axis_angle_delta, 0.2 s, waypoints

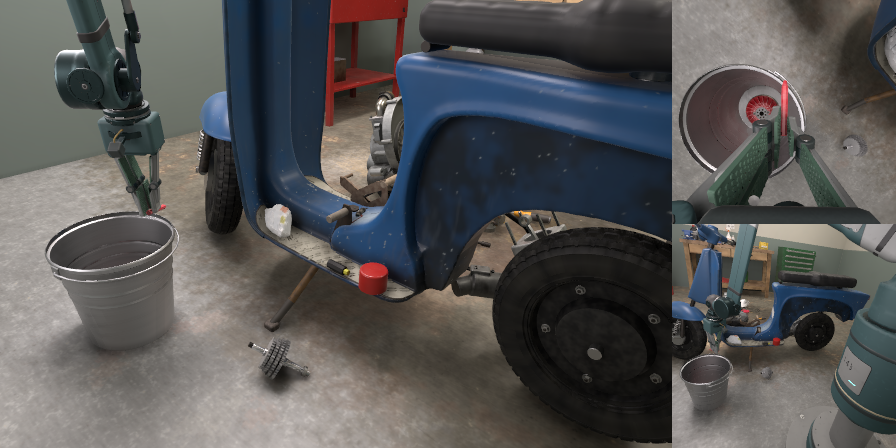R 625 -586 146, 5 -8 -100, -77 -63 1, 10. Camera -339 -145 617, 58 -66 -47, -75 -67 2

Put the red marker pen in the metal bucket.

position: 2.2 4.9 -0.7; rotation: 0.60 0.47 0.65 6.8; gripper: 0.0
